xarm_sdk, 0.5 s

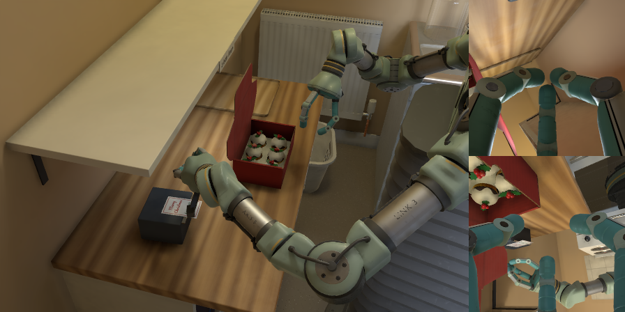R 433 0 174, 9 63 -77, -70 59 40, 51, tips 0 -34 146, 29 17 147, -29 17 146. L 634 292 164, 66 -56 -50, 65 76 0, 8, tips 0 12 147, 10 -6 147, -10 -5 147. Base. Camera 151 979 886, 36 -68 -64, -88 -47 1
right.set_servo_cartesian([433.1, 0.0, 174.0, 152.7, 29.5, -144.2])
right.set_gripper_position(306)
right.move_thumb(0.0, -33.5, 146.4)
right.move_index(29.1, 16.9, 146.5)
right.move_middle(-28.9, 17.2, 146.4)
left.set_servo_cartesian([633.6, 291.9, 163.7, 179.8, 60.1, 139.3])
left.set_gripper_position(46)
left.move_thumb(0.0, 12.3, 147.1)
left.move_index(10.0, -5.7, 146.6)
left.move_middle(-10.4, -5.4, 146.5)
base.move(0.0, 0.0, 0.0)

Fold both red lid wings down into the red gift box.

right.set_servo_cartesian([433.3, -2.4, 173.9, 152.5, 29.6, -144.2])
right.move_index(28.4, 16.6, 146.6)
right.move_middle(-29.1, 17.2, 146.4)
left.set_servo_cartesian([633.4, 289.5, 164.4, 179.6, 60.0, 139.1])
left.set_gripper_position(49)
left.move_thumb(0.0, 12.1, 147.2)
left.move_index(10.0, -6.2, 146.7)
left.move_middle(-10.8, -5.6, 146.7)
base.move(0.5, -0.7, 0.0)
